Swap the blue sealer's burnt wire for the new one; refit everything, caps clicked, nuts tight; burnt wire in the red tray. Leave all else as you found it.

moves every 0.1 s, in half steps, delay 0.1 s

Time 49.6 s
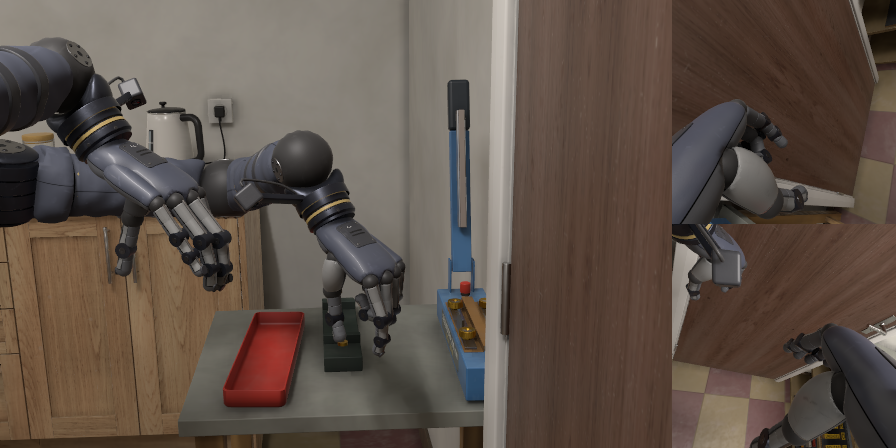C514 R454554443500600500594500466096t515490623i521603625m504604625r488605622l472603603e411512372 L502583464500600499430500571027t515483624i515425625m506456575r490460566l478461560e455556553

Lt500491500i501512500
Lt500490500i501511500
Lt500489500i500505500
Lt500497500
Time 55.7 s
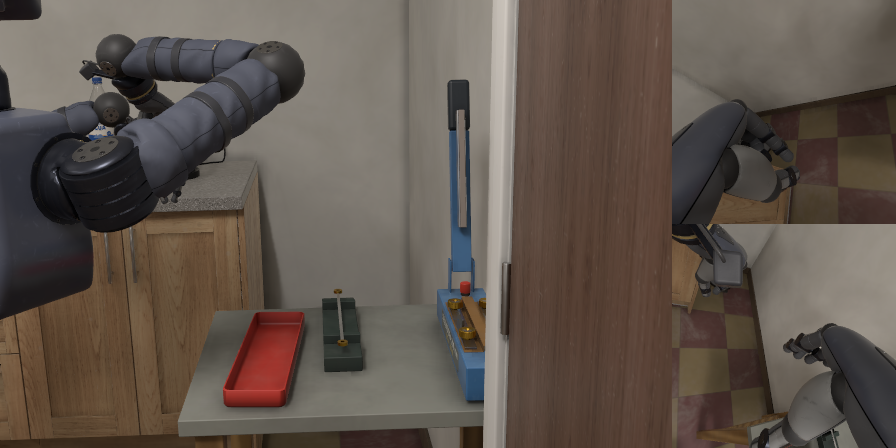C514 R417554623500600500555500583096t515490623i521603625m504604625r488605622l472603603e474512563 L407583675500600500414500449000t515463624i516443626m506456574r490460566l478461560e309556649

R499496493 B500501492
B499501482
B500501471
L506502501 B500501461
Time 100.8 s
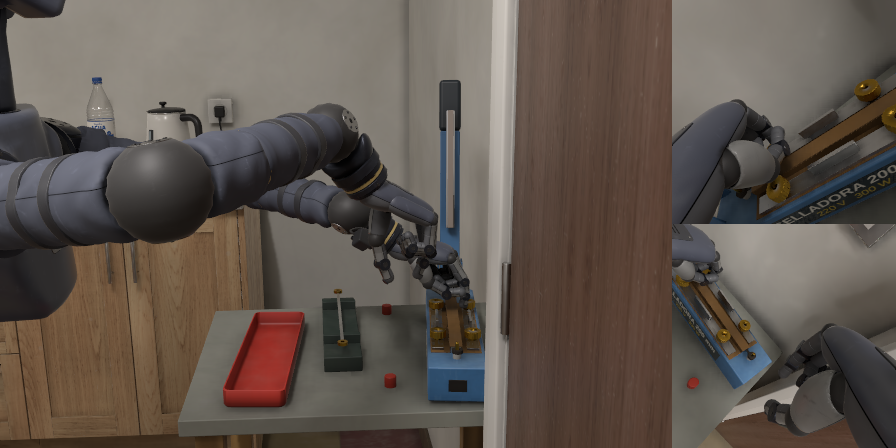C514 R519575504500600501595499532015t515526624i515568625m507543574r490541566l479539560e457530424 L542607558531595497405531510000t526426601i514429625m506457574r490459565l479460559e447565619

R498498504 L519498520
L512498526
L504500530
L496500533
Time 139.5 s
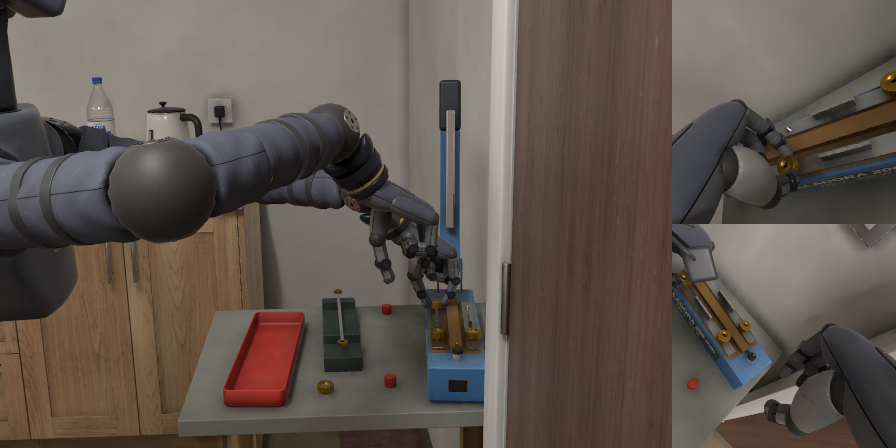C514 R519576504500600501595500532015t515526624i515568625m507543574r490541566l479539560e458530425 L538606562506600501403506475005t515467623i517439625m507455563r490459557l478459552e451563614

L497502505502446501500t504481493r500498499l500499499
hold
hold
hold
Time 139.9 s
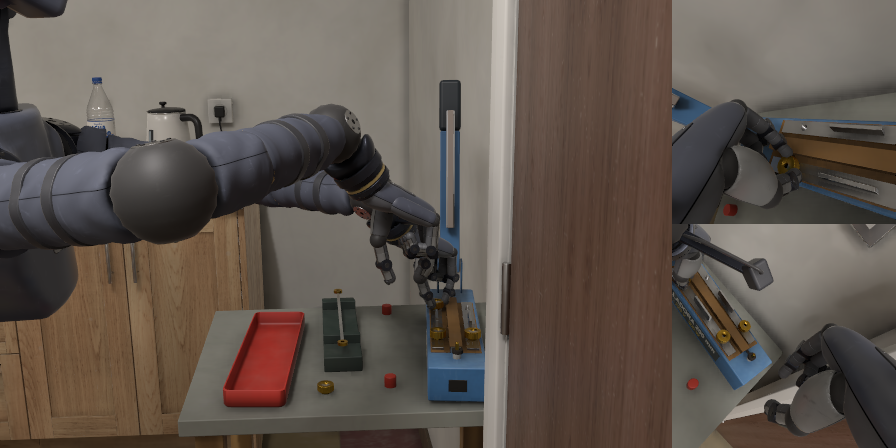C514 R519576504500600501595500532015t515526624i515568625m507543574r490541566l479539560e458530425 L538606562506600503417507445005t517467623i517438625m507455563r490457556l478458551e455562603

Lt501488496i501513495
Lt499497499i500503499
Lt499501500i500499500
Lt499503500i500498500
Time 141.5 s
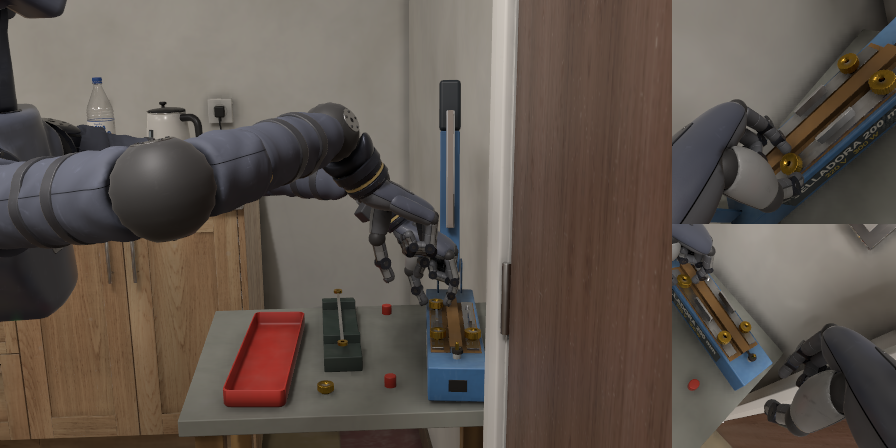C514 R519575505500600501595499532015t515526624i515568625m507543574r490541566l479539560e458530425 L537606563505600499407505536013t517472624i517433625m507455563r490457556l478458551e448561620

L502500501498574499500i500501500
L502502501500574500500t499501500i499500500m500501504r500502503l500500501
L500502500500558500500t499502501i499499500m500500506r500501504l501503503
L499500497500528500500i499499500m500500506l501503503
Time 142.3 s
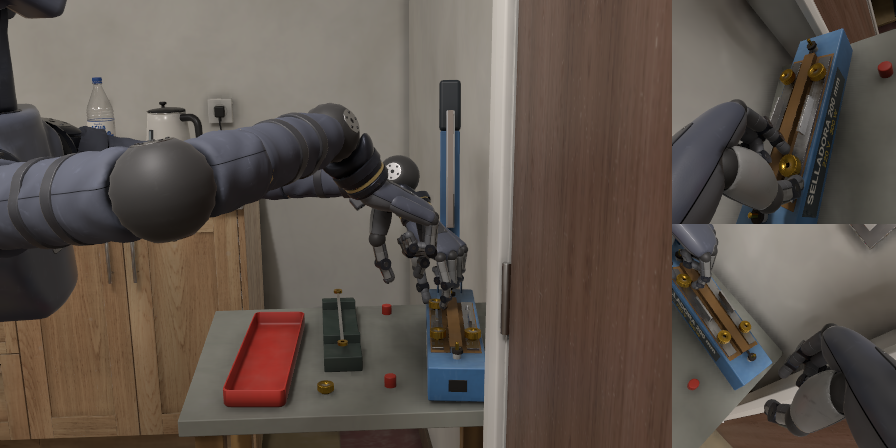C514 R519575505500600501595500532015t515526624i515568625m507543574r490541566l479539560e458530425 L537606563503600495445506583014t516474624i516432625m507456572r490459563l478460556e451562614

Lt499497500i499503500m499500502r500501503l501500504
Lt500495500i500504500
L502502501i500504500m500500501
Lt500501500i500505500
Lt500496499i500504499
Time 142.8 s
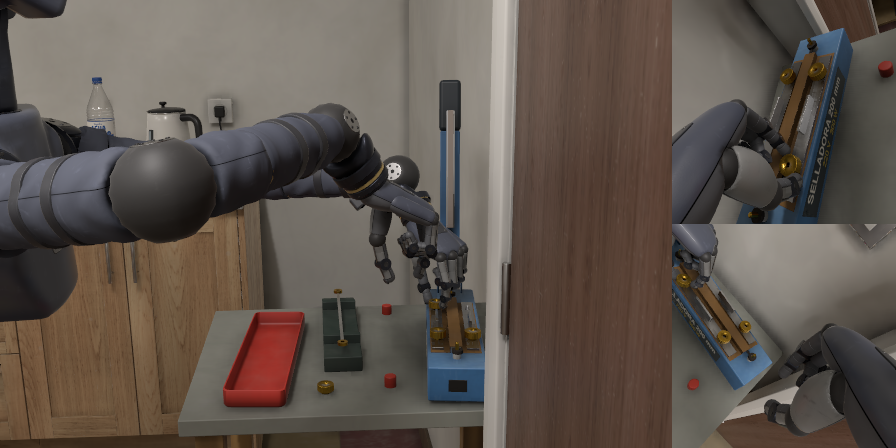C514 R519576505500600501595500532015t515526624i515568625m507543574r490541566l479539560e458530425 L538606563503600495444506583010t515471624i515435625m506457574r490460566l479461560e451562613

Lt501484495i502515495m500500498r500500498l500500498
Lt502472490i504525490m500500497r500500497
Lt503469488i505527488m500500497l501500497
Li505527488m500500497r500500497l501500497
Lm500500497r500500497
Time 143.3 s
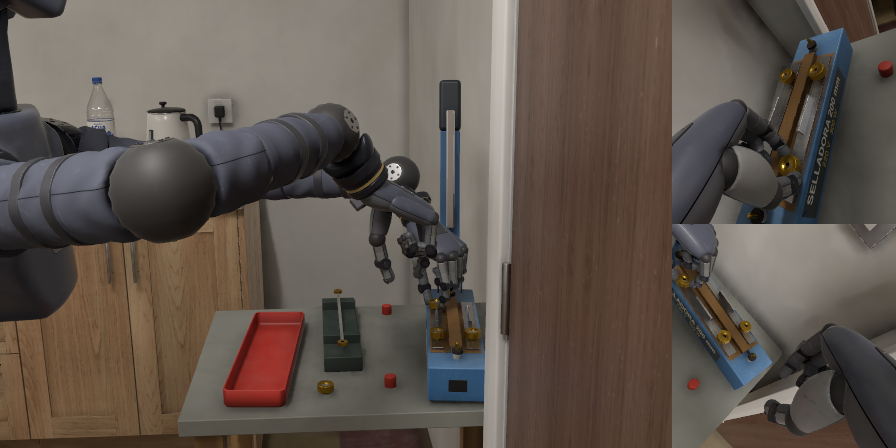C514 R519575505500600501595500532015t515526624i515568625m507543574r490541566l479539560e458530425 L537607563503600495445506583007t516470624i515438625m506456572r490460563l479461558e451563613

L502500501500494500500t502471488i505527488m500500497l500500498
L502500501500468500500m500500497r500500497l500500498e487494529
L502500501500442500500
L499500502498428499500m500500497r500499497l500499498e484502534
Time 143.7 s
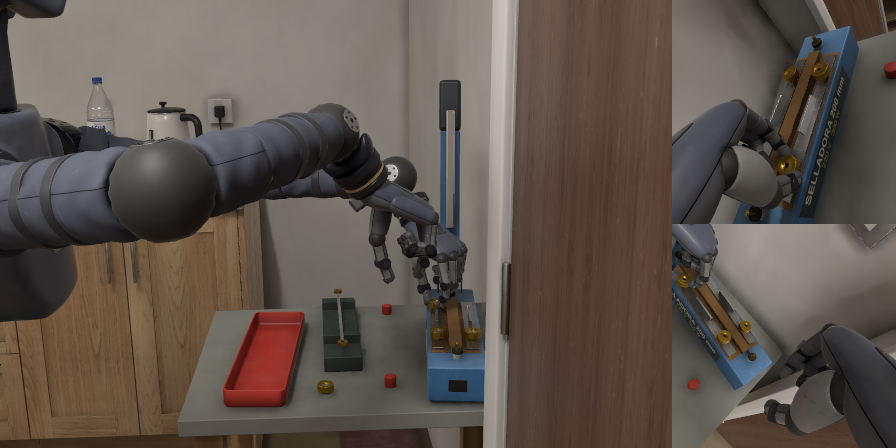C514 R519575505500600501595500532015t515526624i515568625m507543574r490541566l479539560e458530425 L537607562503600496436505577007t516469624i516438625m506456568r491460560l479460555e450562616

L501500503499424497500e488516516
L501500503501422498500m500500497l500499498
L501500503500414500500m500500497r499499498l500499498
L501500503500406500500
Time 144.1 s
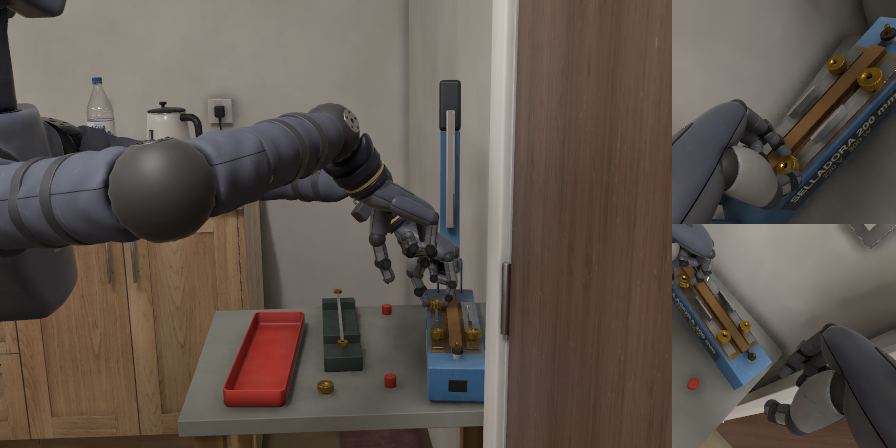C514 R519575504500600501595500532015t515526624i515568625m507543574r490541566l479539560e458530425 L537607562506600498405506531006t516468624i515438625m506456565r491459558l479459553e448563620

L502500505502400501500
L501502507502398501500m500499499r500498499
L498502508502418501500
L496502509502460501500
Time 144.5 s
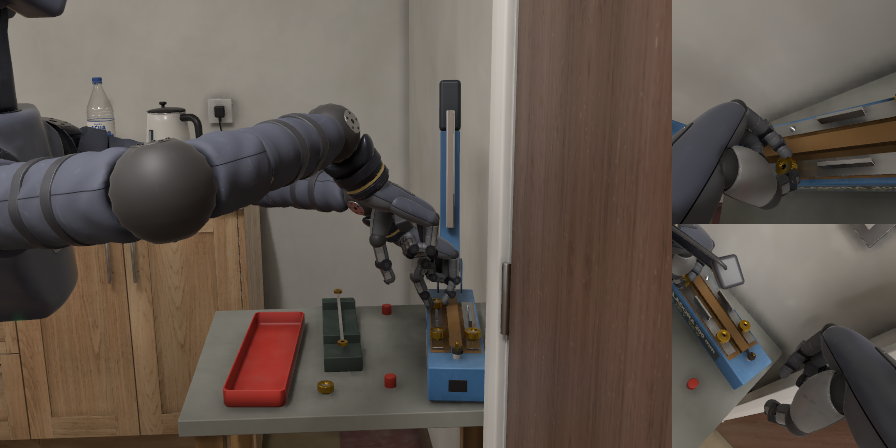C514 R519576504500600501595500532015t515526624i515568625m507543574r490541566l479539560e458530425 L538606561506600501408506460004t514467623i516440624m506456563r490458556l478459551e453564607

L494502508502488501500
hold
hold
Lt501486495i502513495
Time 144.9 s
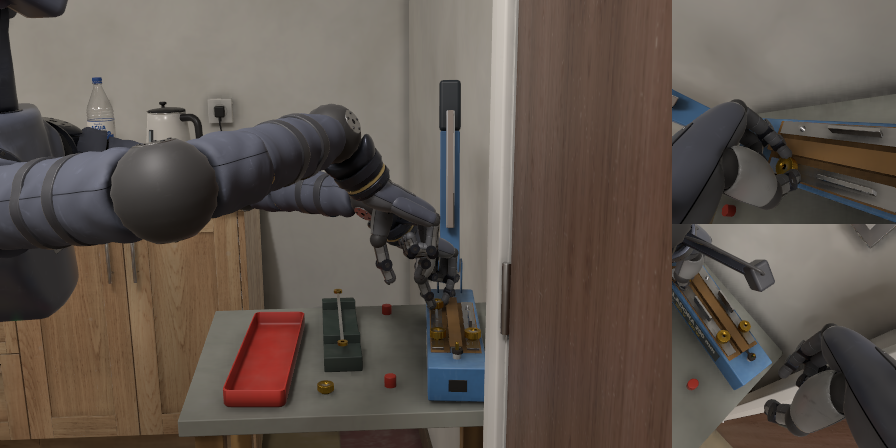C514 R519576505500600501595500532015t515526624i515568625m507543574r490541566l479539560e458530425 L538606562506600503417507445005t515467623i516440624m506455562r490457556l478459551e454564602

Lt499500500i500501500
Lt499502500i500499500
L494502508t499503500i500498500
Lt499503500i500497500
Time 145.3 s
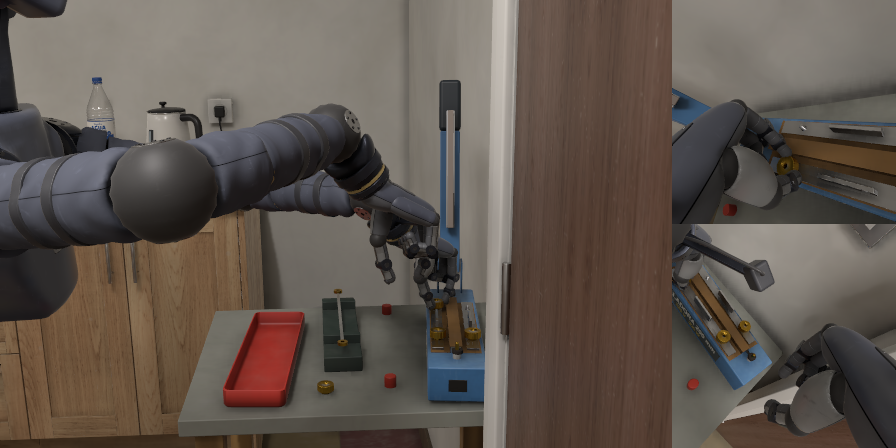C514 R519576505500600501595500532015t515526624i515568625m507543574r490541566l479539560e458530425 L538606562506600503417507444007t516469624i516437625m506455562r490457556l478459551e454564602

hold
hold
Lt500501499
L500502500499524502500e495494526
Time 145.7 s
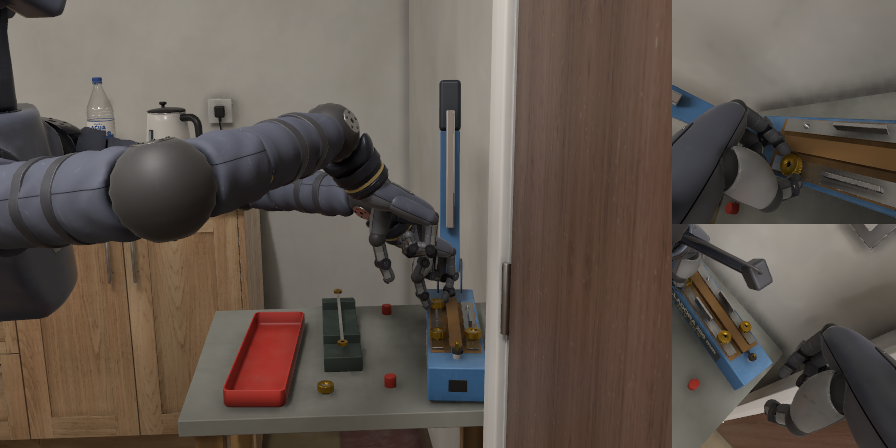C514 R519576505500600501595500532015t515526624i515568625m507543574r490541566l479539560e458530425 L538606563506600503417507444012t515472624i516434625m506455562r490457556l478459551e454564602

L499500502499566502500
L497498501499594502500i500500499
L499498502500600500500
L500498500498596499500t500500501e480486553
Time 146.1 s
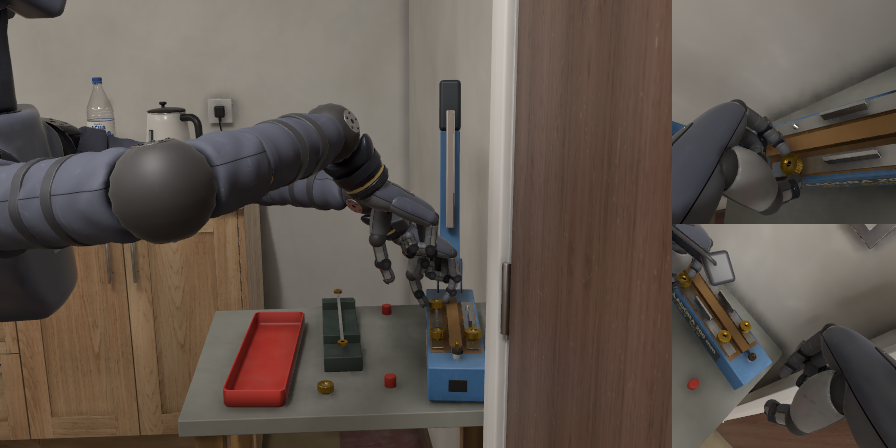C514 R519576505500600501595500532015t515526624i515568625m507543574r490541566l479539560e458530425 L537606563505600501402505483013t515473623i516434625m506455562r490457556l478459551e451564613

L501498498498586499500i500501500
L501498498498580499500
L500498500498576499500t500499500
L502500501498574499500t500501500m500500502r500501501l500501501
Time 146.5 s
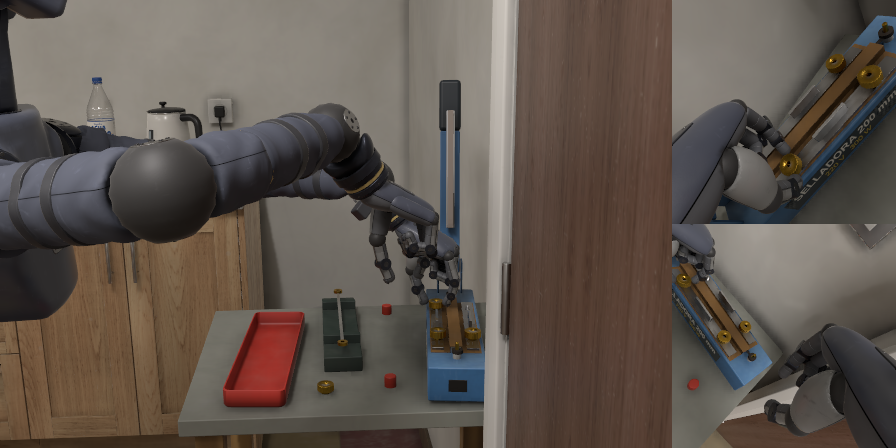C514 R519576505500600501595500532015t515526624i515568625m507543574r490541566l479539560e458530425 L537606563505600498412505547013t515473624i516434624m506455562r490457556l478459551e448562620

L502502501500570500500
L500502500500546500500
L499500497498518499500r500500501
hold
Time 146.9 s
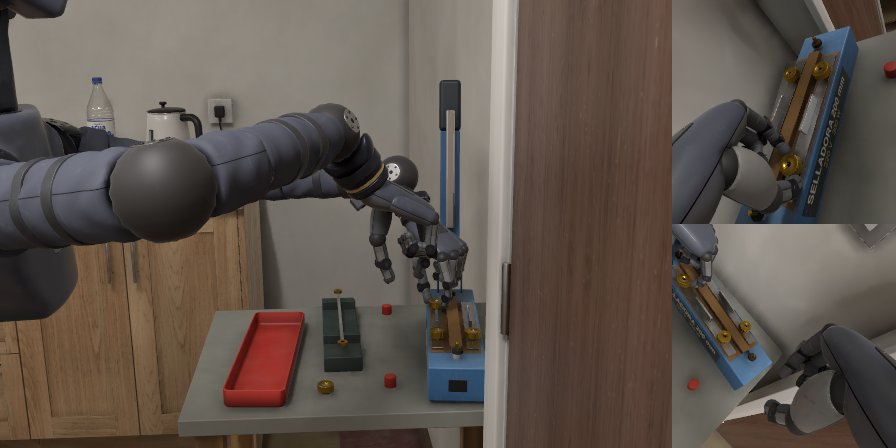C514 R519576505500600501595500532015t515526624i515568625m507543574r490541566l479539560e458530425 L538606563503600495443506582013t515474624i516435624m506455564r490458557l478460552e451563614

Li500500501m500501502r500501502l501500502
Li499499501m500501504r500500503l501501502
L500500500m500501505r500500503l501501502
Lt500497501i499503501m500500508r500501507l500501506
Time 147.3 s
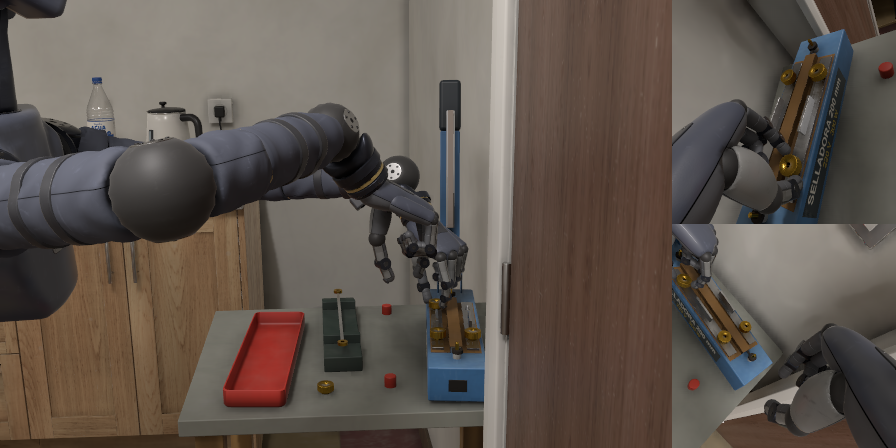C514 R519575505500600501595500532015t515526624i515568625m507543574r490541566l479539560e458530425 L538606563503600494445506583013t515474624i516434625m506456566r490458559l479460553e451563613

L499502502i500504500
Lt500496500i500505500
Lt500495500i500502500
L500502500502486501500t501487496i502515495m500500499l501500500
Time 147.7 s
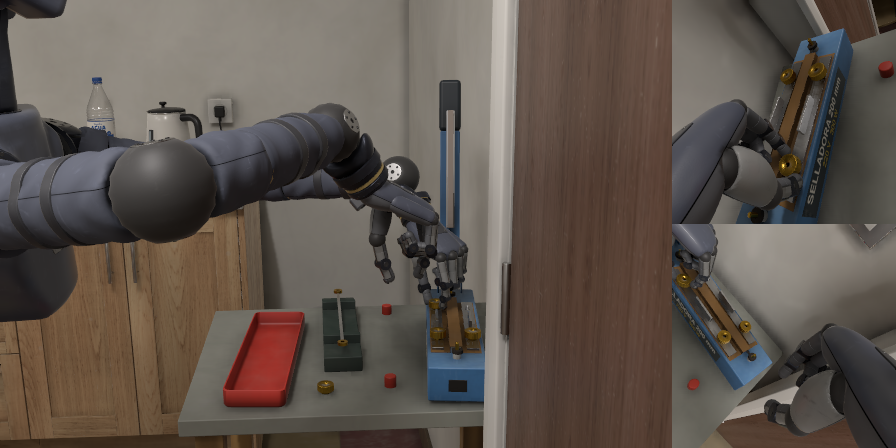C514 R519576505500600501595500532015t515526624i515568625m507543574r490541566l479539560e458530425 L537606563503600494444506583011t515472625i515435626m506456574r490459565l478461559e451563613

L500502500502456501500t503472489i506529487m500500497r500500497l501500498
L497502501500432500500t505462482i508538480
L497500501499424497500t505462481i508537479m500500497l501500497e483514527
L497500501500422500500t507462481i508538479m500500497r500500497
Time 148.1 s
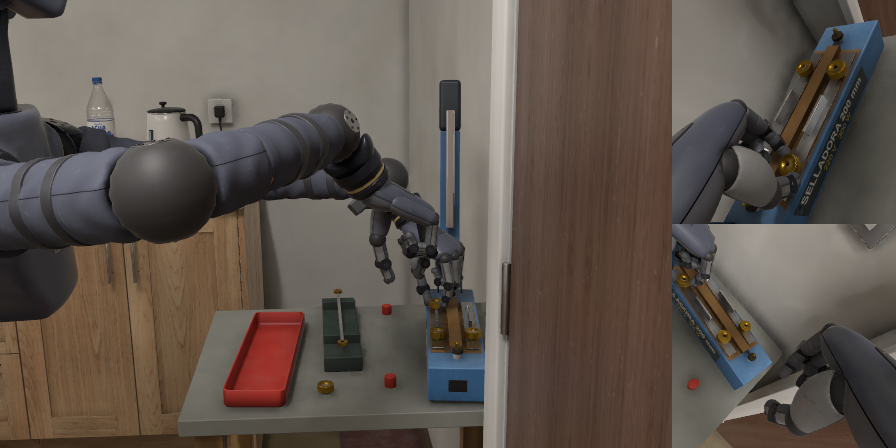C514 R519576505500600501595500532015t515526624i515568625m507543574r490541566l479539560e458530425 L537607563504600497423506563007t513469624i515438625m507456572r490459563l479461558e448563619

L499500502500418500500i508537479m500500497l501500498
L502500501500410500500t511465483i507537480m500500497r500500497l500500498
L501500503500402500500t512469487i505532485m500500497r499500497l500500498
L500500504502398501500t515472488i504528487m500500497l500500498
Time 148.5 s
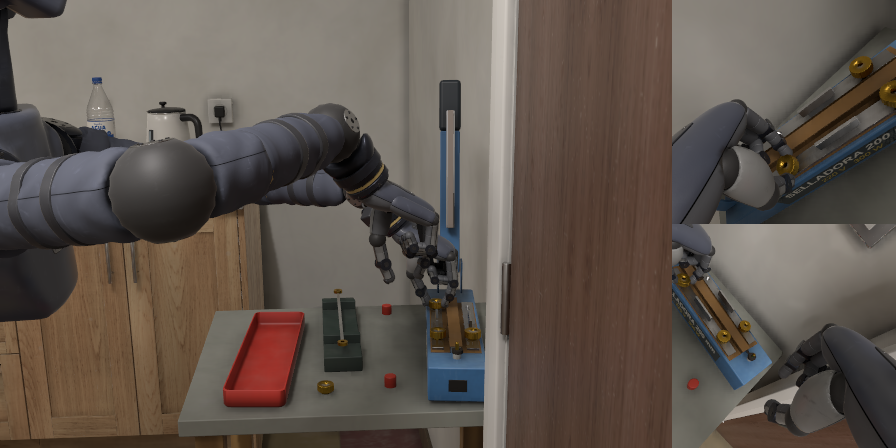C514 R519576504500600501595500532015t515526624i515568625m507543574r490541566l479539560e458530425 L537607562506600499401506515005t508467623i517439625m507456569r491460561l480461555e449565617

L497502505502404501500t517474490i503524490m500500497r500499497l500499498
L496502505502438501500t517478492i501519492m500500497l500499498
L494502504501476503500t516480493i501517494m500499498r500499498
Lt508482494i503516494m500499498r499499499l500499499
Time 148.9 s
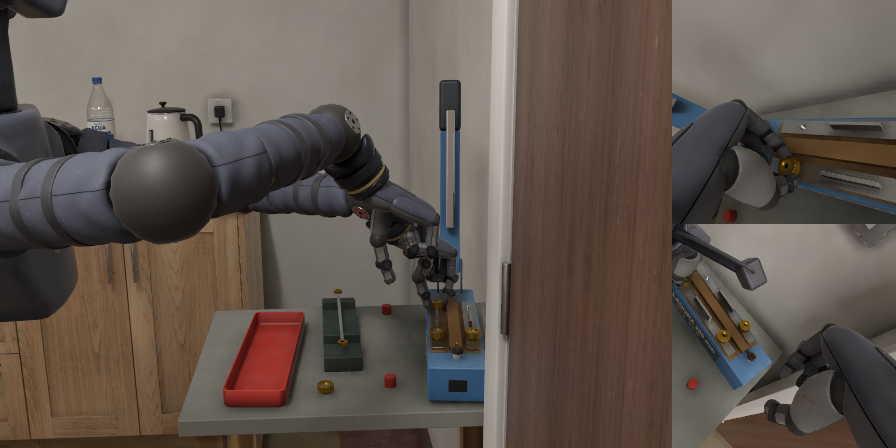C514 R519576504500600501595500532015t515526624i515568625m507543574r490541566l479539560e458530425 L538606563506600503416507446007t514469624i515439625m507456564r490459557l479460552e454566603

Lt502486496i503516495r499499499
Lt499488496i502514495
R500500496 L500500496t499496499i500505499m500500501
Lt500501500i500499500r501501500l500501500
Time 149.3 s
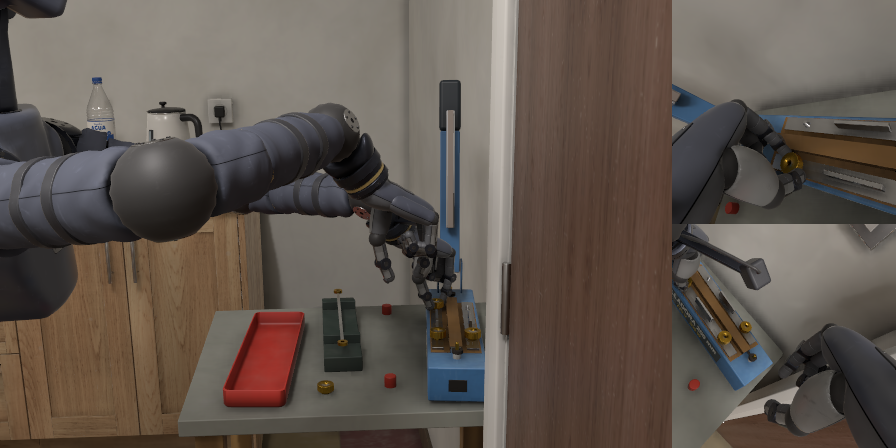C514 R519576505500600501595500532015t515526624i515568625m507543574r490541566l479539560e458530425 L537607563505600503417506445008t520469624i515437626m507455563r490458556l478459552e454566602

Lt501502500i500499500
R501500503 L500502500t501503500i500498500
Lt500504500i500497500
Lt498504500i500496499m500502503r500501502l501501502
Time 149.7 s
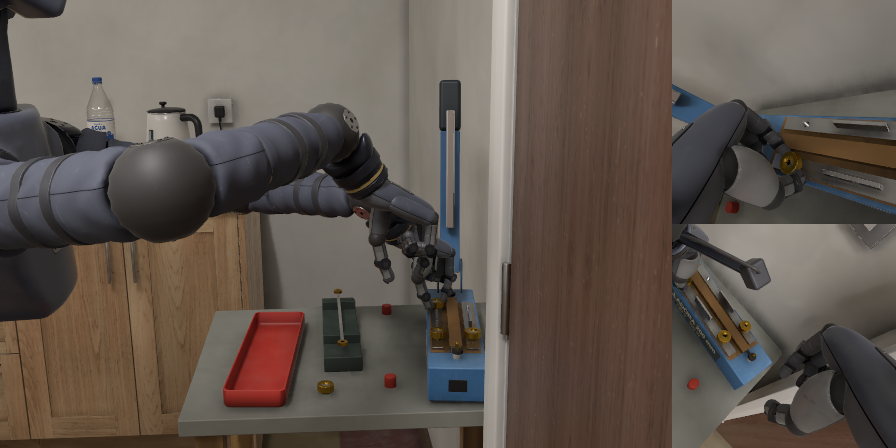C514 R519575505500600501595500532015t515526624i515568625m507543574r490541566l479539560e458530425 L537607563505600503417506445010t520471624i515435626m507455564r491459557l478460552e454566602

Lt496503501i500496500m500501504r499501506l501501505
L500498500501502498500i500496500m500503505r499501505l500500504
L498480504503514495500t497501501i500496501m500500506l500500503
L493464510502530490500t498500500r500500502l500500502
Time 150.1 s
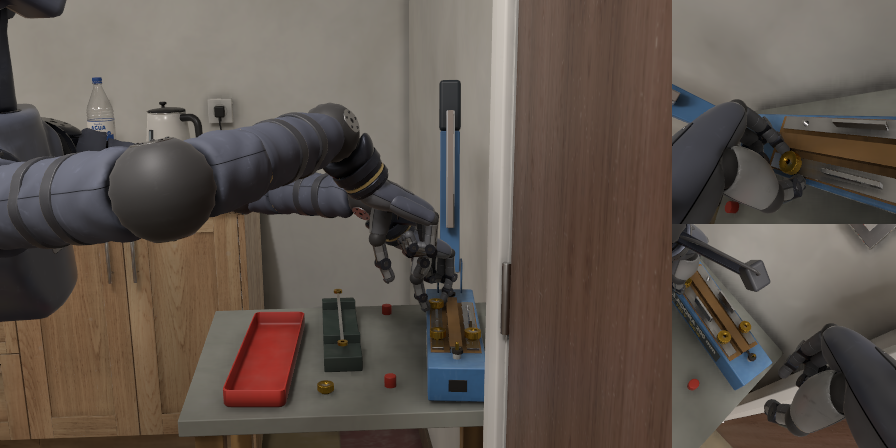C514 R519575505500600501595500532015t515526624i515568625m507543574r490541566l479539560e458530425 L537607563506600503417506445015t517475625i515433625m507457567r490460561l479461555e454566602

L480472519505556480500i500499500m499499504r500500502e463498600
L470490528506578472500i500502500r500500502l501500502e439508628
L470498528505576474500m500500502r500500502e432512614
L477498522504560478500r500500502l500500502e441504585
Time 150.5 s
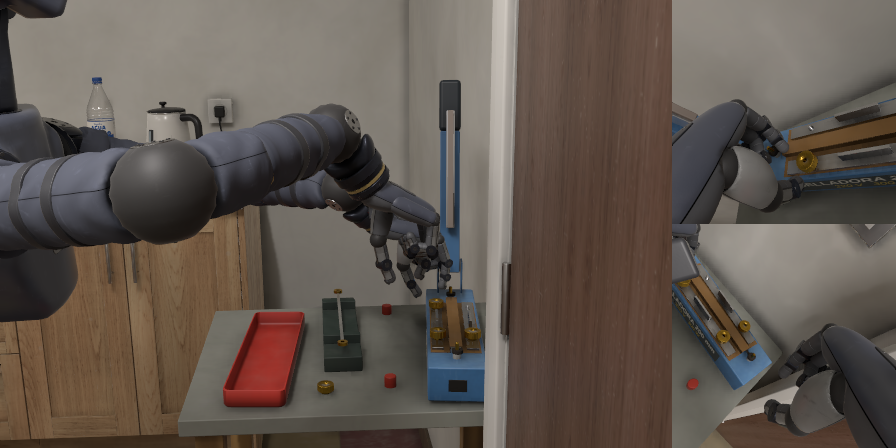C514 R519576504500600501595500532015t515526624i515568625m507543574r490541566l479539560e458530425 L534601566521598502404521482016t515475625i515430625m506457573r490460563l478461557e446566622

L487500509501534487500
R500502496 Lr500499501l500500501
L501502498500502500500
hold
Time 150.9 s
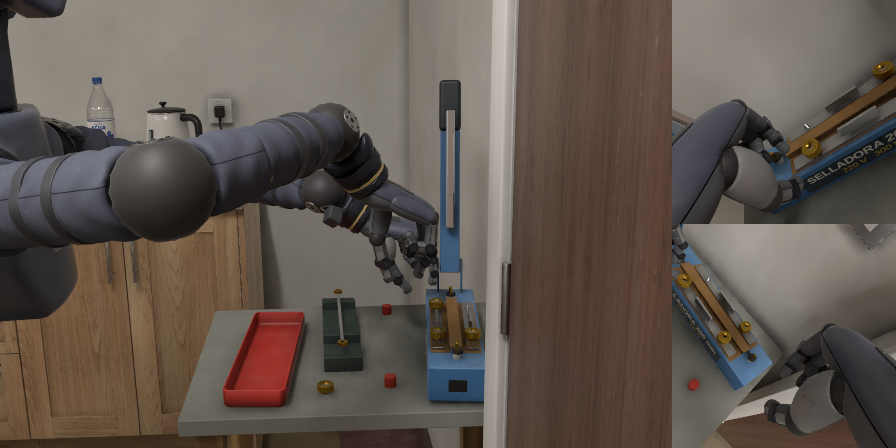C514 R519575505500600501595500532015t515526624i515568625m507543574r490541566l479539560e458530425 L531601569531595497406531510015t515475625i515431626m507457573r490460565l478461559e438566633

hold
hold
hold
Lt502482499
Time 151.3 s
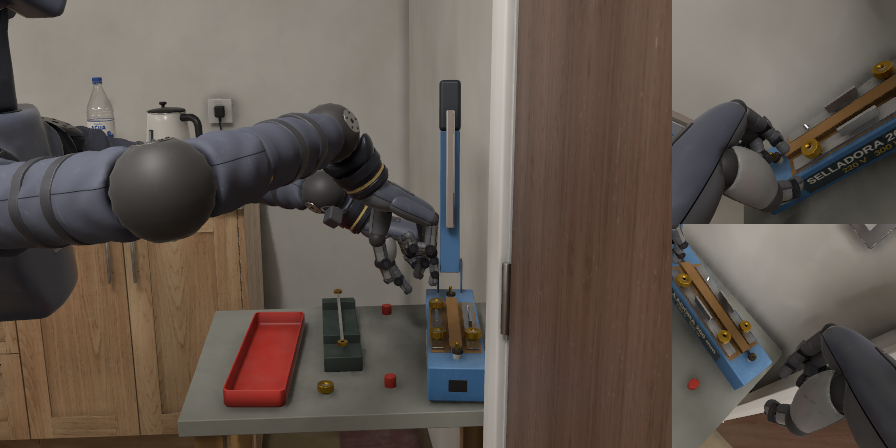C514 R519576505500600501595500532015t515526624i515568625m507543574r490541566l479539560e458530424 L531601569531595497406531510015t515475625i515431626m507457574r490460566l478461559e438566633

Lt506461487
Lt508454475
Lt508462473
hold
